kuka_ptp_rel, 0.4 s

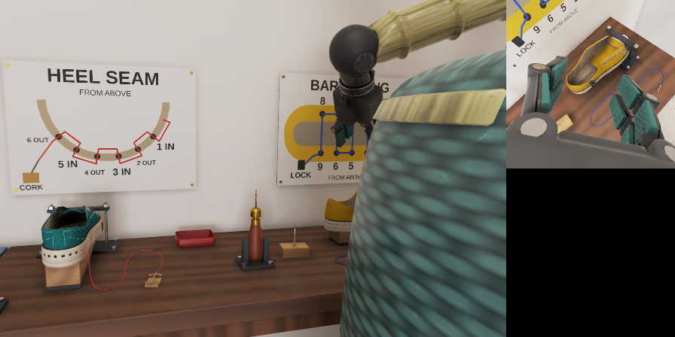R joints 151 32 59 130 96 89 146, 578 -138 256, 54 -42 -73, -80 -51 -30, 70. Torso joints 416. Camera -180 319 315, 95 -27 -14, -27 -96 2

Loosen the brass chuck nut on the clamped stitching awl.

PTP_REL {A1 -3.99, A2 4.35, A3 8.71, A4 1.95, A5 4.23, A6 -14.13, A7 6.43}
GRIP(45.8)
